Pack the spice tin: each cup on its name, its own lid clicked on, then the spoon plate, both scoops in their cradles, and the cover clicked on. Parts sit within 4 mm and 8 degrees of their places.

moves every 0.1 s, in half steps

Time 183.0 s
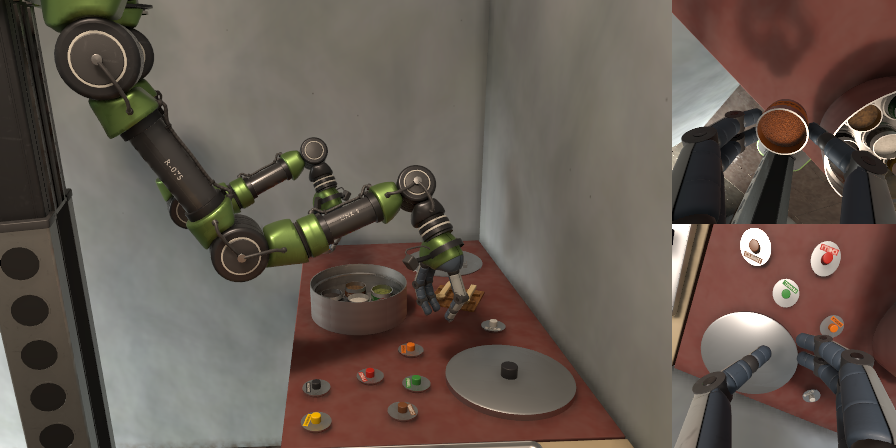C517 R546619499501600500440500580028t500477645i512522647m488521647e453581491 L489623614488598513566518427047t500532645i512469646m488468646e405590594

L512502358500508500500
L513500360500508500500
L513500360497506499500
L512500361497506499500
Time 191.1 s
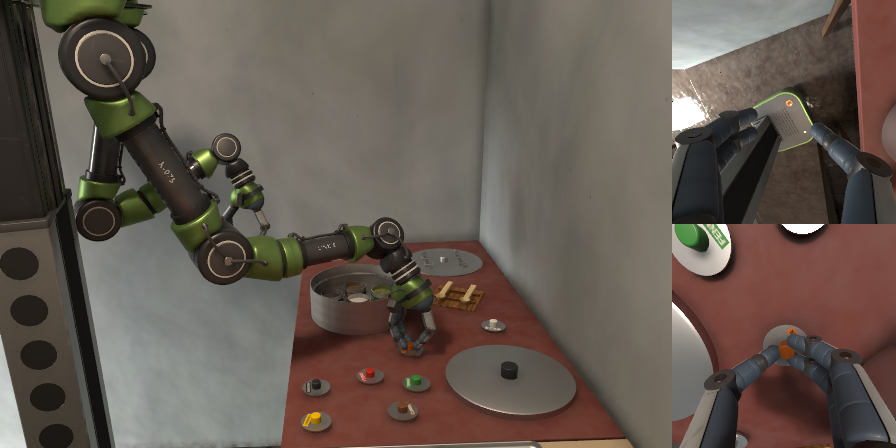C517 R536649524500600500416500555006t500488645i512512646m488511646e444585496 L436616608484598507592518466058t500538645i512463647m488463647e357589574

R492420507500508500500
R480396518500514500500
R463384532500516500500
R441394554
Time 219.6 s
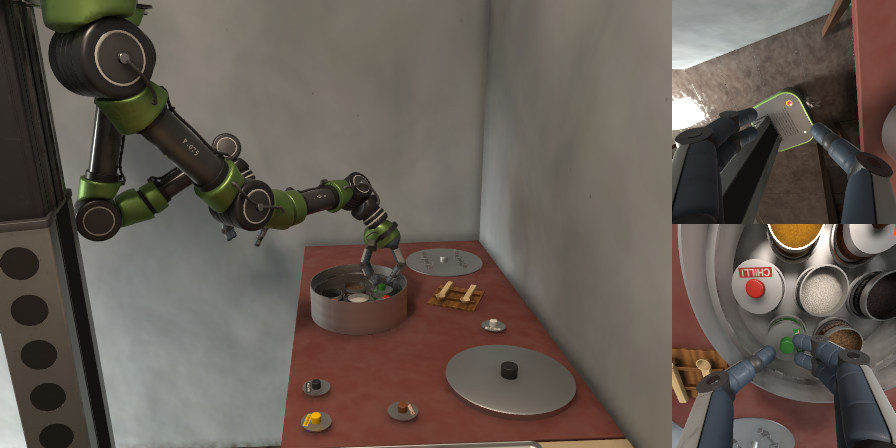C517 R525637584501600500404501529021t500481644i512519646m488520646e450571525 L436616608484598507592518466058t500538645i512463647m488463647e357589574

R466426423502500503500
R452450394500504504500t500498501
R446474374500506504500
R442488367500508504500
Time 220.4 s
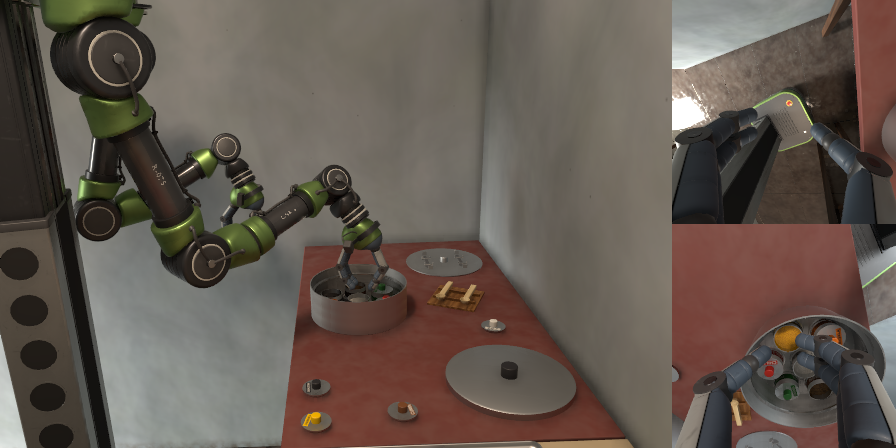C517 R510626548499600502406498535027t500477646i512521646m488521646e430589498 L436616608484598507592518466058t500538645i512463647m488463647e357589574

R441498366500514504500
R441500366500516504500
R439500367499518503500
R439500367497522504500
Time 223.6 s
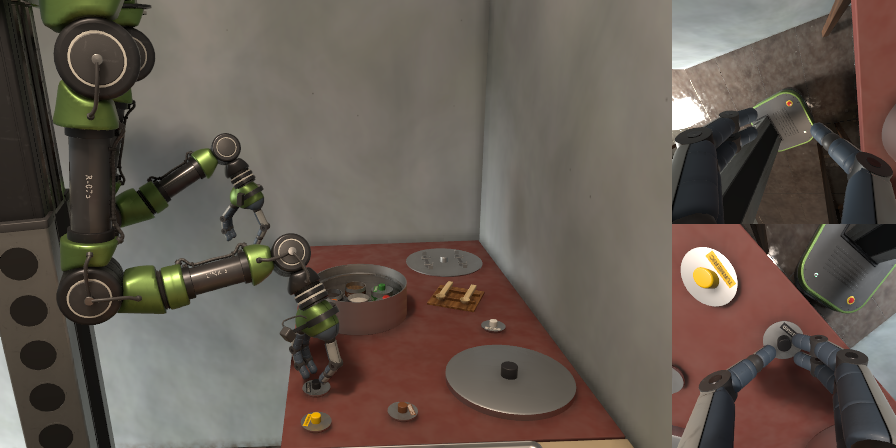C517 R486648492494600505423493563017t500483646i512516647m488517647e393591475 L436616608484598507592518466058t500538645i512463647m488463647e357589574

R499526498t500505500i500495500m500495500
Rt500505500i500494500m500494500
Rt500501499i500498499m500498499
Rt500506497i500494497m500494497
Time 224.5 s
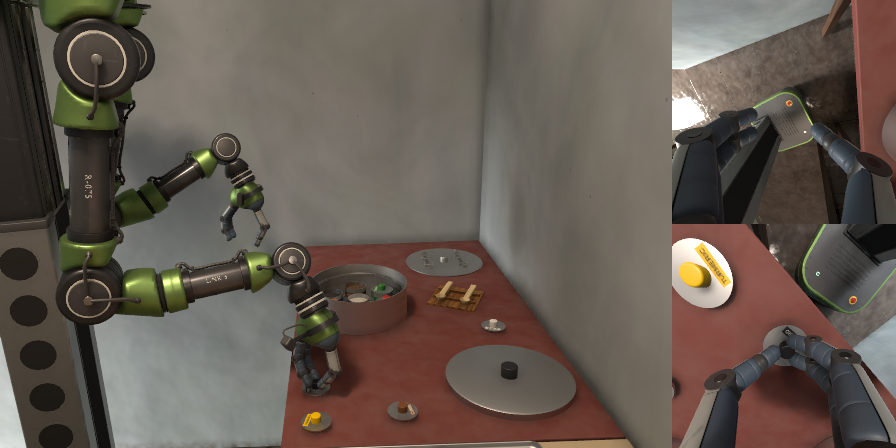C517 R486651492495600505423493563007t500489644i512512646m488512646e393591475 L436616608484598507592518466058t500538645i512463647m488463647e357589574

R498470501
R498438505500494500500
R501408513500484500500
R502390536500472500500
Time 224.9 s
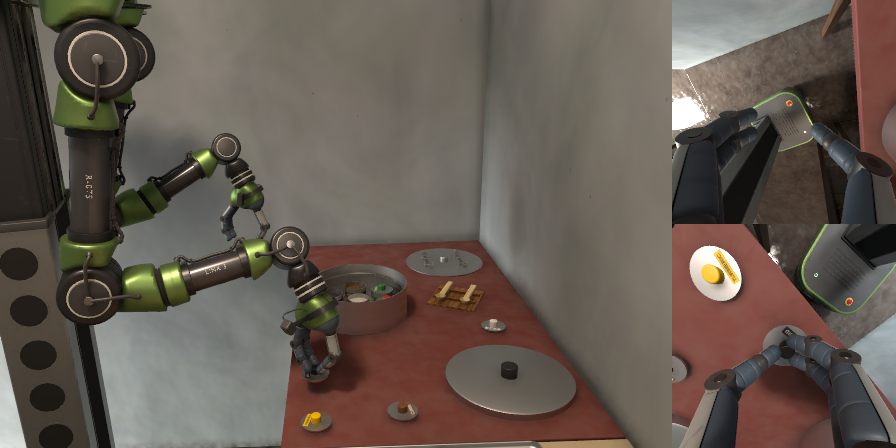C517 R486641493494600504420493560006t500488644i512512646m488512646e393591474 L436616608484598507592518466058t500538645i512463647m488463647e357589574

R504388560500460500500
R507406590500448500500
R509432614500440500500
R511460631500436500500
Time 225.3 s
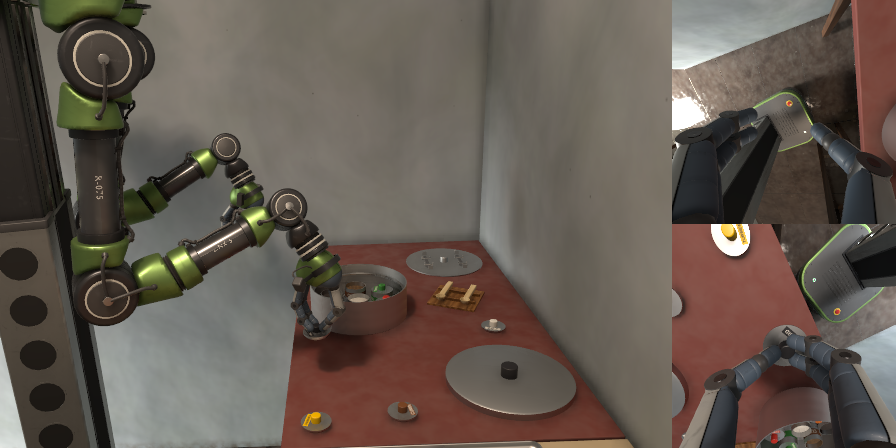C517 R487626507494600502406494534006t500489644i512512646m488512646e399592475 L436616608484598507592518466058t500538645i512463647m488463647e357589574

R512482640500436500500
R512494645501438502500
R510500645501440502500
R511500647503442501500
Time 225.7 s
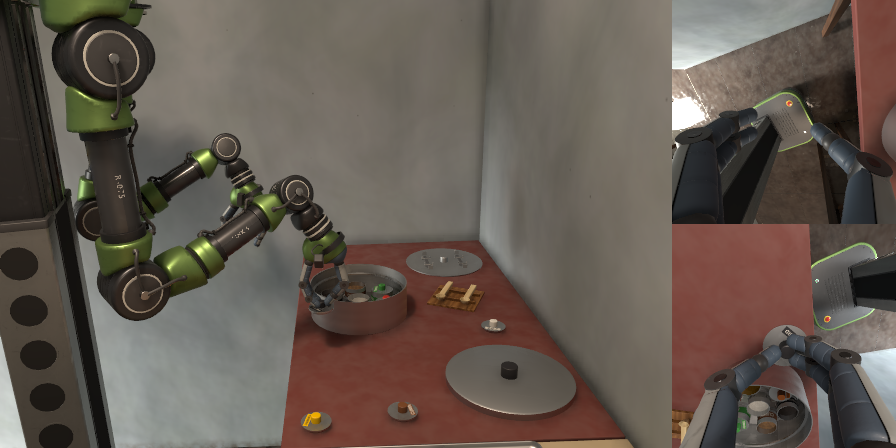C517 R489625530493600499400493500006t500489644i512512646m488512646e409593479 L436616608484598507592518466058t500538645i512463647m488463647e357589574

R511502647503446501500
R510502645503448501500
R512502645503450501500
R512502645502452499500
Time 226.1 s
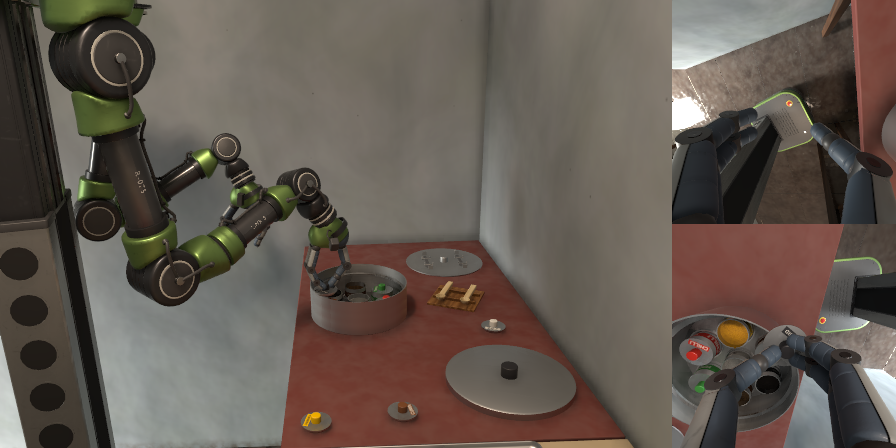C517 R491625554493600497405492471006t500489644i512512646m488512646e419592490 L436616608484598507592518466058t500538645i512463647m488463647e357589574

R512500645502454499500
R511500638502458499500
R508500626503464501500
R507500599503472501500
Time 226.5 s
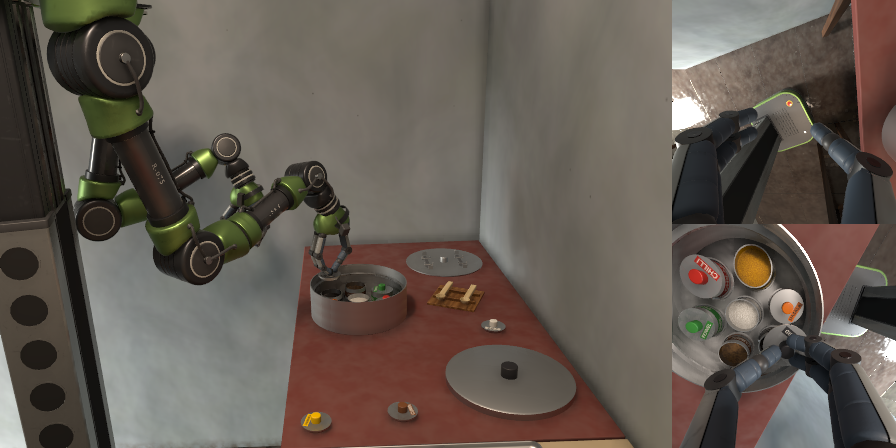C517 R493625576494600495414492450006t500489644i512512646m488512646e428588503 L436616608484598507592518466058t500538645i512463647m488463647e357589574

R504500569503482501500
R503500537502490499500
hold
hold
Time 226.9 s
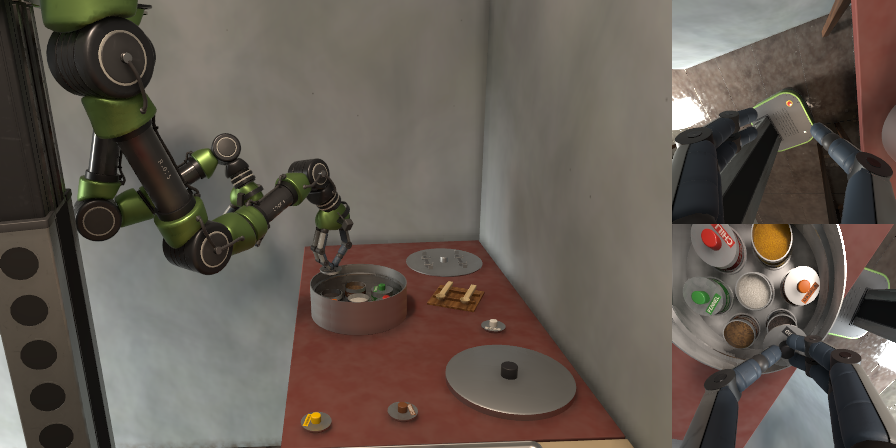C517 R494626583494600495417493444006t500489644i512512646m488512646e431586508 L436616608484598507592518466058t500538645i512463647m488463647e357589574

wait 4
R499498498
hold
hold
R498498497
hold
hold
R499498498
hold
hold
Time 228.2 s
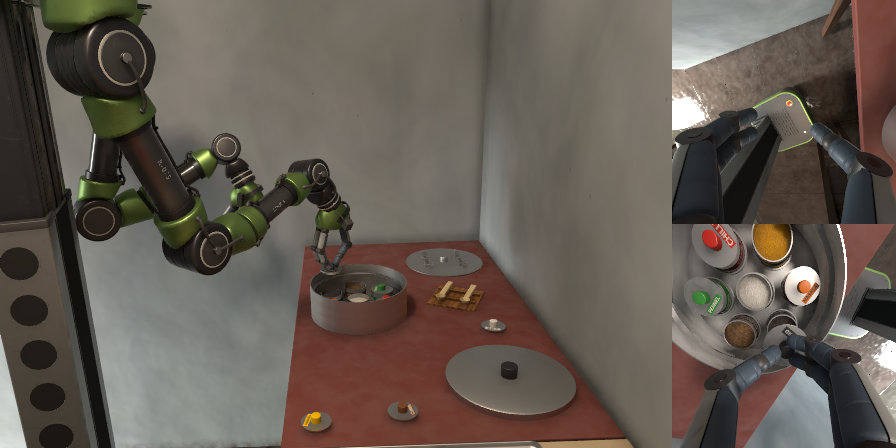C517 R494626583494600496417493445006t500489644i512512646m488512646e431586508 L436616608484598507592518466058t500538645i512463647m488463647e357589574

R497510499
R497522499
R497546499
R497564499
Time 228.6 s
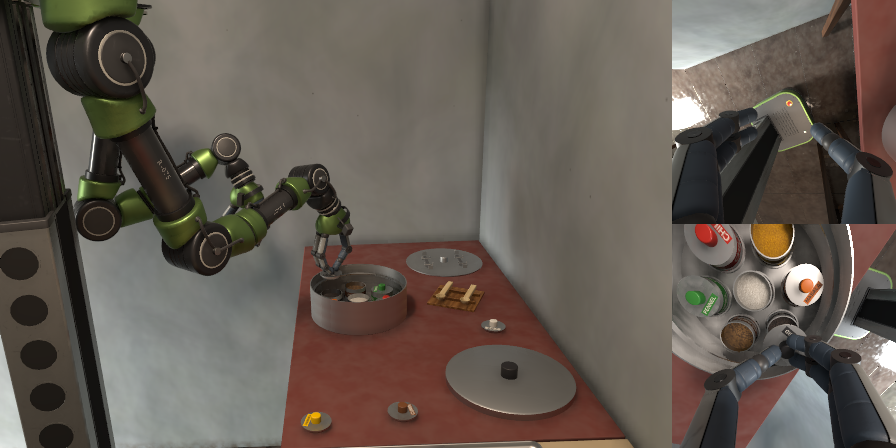C517 R494630583494600496417493445006t500489644i512512646m488512646e431586508 L436616608484598507592518466058t500538645i512463647m488463647e357589574

R497568499t500511495i500488495
R497560499
R497546499
R497536499
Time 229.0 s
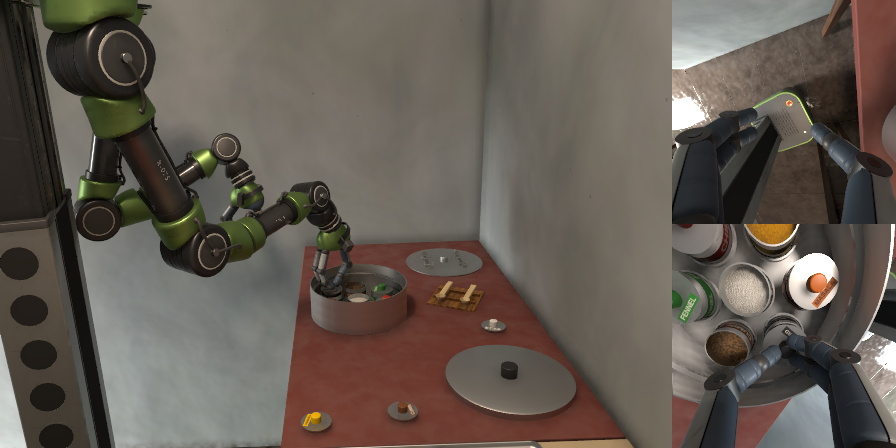C517 R494640583494600495417493445006t500488644i512511646m488512646e430586507 L436616608484598507592518466058t500538645i512463647m488463647e357589574

R497530499
R499526498
R499520498
R498516497501500502500
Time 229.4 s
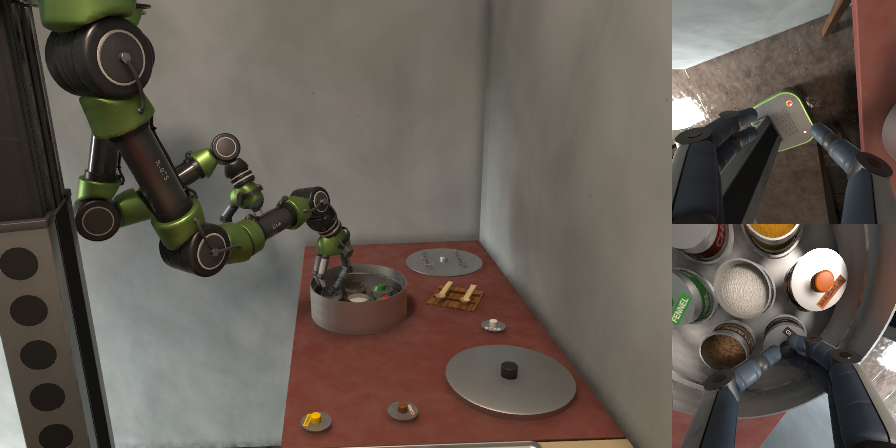C517 R494642584495600496417494444006t500489644i512512646m488512646e430586507 L436616608484598507592518466058t500538645i512463647m488463647e357588574

R498510497
R498502497
R498496497
R496490497
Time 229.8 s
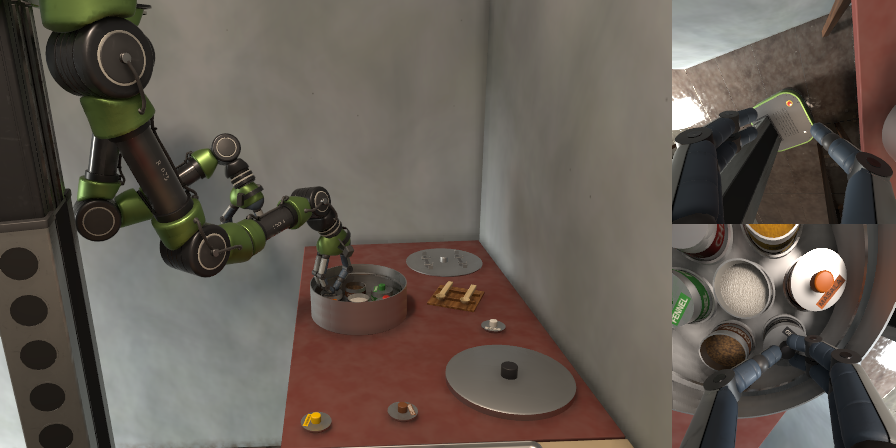C517 R494642584494600496417493444006t500489644i512512646m488512646e430586507 L436616608484598507592518466058t500538645i512463647m488463647e357589574

hold
R497490499
hold
R499496498
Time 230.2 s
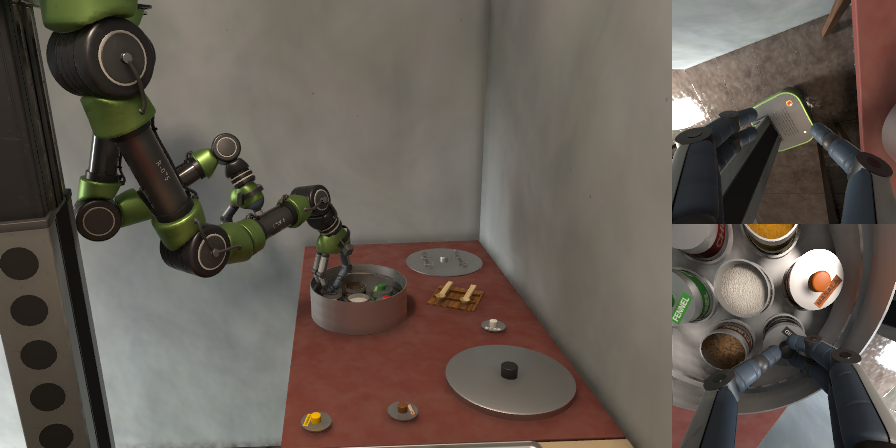C517 R493641584494600496417493444006t500488644i512511646m488511646e430586507 L436616608484598507592518466058t500538645i512463647m488463647e357589574

hold
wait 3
R499502498t500505498i500494498m500494498
R499506498t500500499i500499500m500499500
R499508498t500499500i500502500m500502500
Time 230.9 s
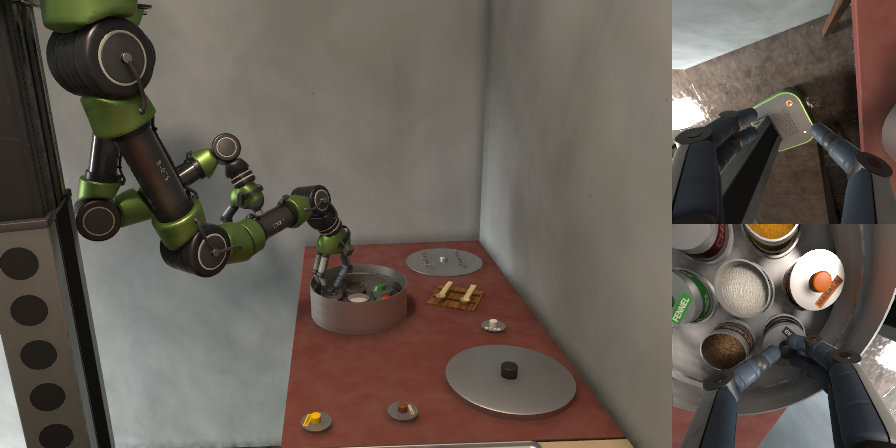C517 R494641584494600496417493444008t500487644i512512646m488512646e430586507 L436616608484598507592518466058t500538645i512463647m488463647e357589574

R499504498t500498500i500503500m500503500
Rt500497500i500503500m500503500
hold
Ri500502500m500502500
Rm500501500
R499492498t500492501i500506500m500505500
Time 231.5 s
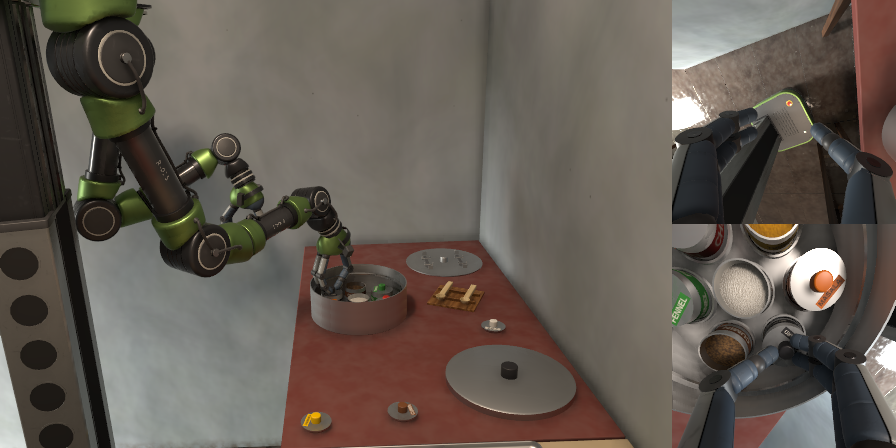C517 R494642584494600496417493444014t500485644i512516646m488516646e430586507 L436616608484598507592518466058t500538645i512463647m488463647e357589574

R499478498t500489502m500505500
R497454490500504500500t500489502m500505500
R496424477500510500500t500497501
R496414447501518497500t500501500i500501500
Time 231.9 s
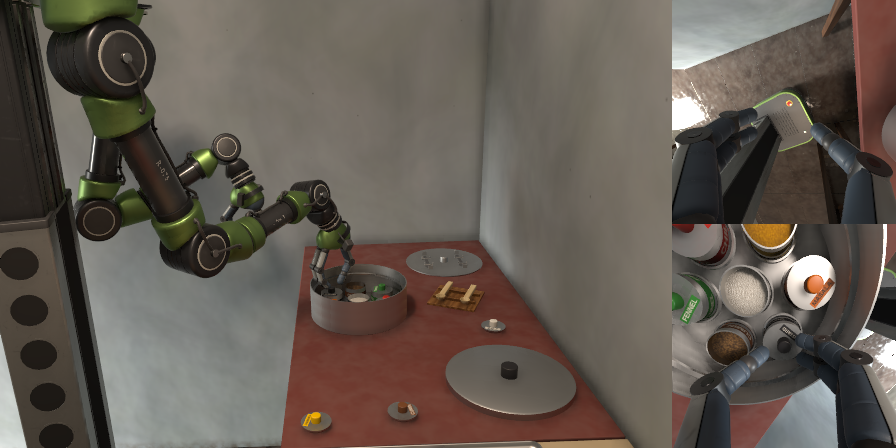C517 R494636582494600496416493446029t500475646i512521646m488521647e430587507 L436616608484598507592518466058t500538645i512463647m488463647e357589574

R493426410501526497500
R491454377501534497500
R489478357499538498500t500501500
R490492350500542500500
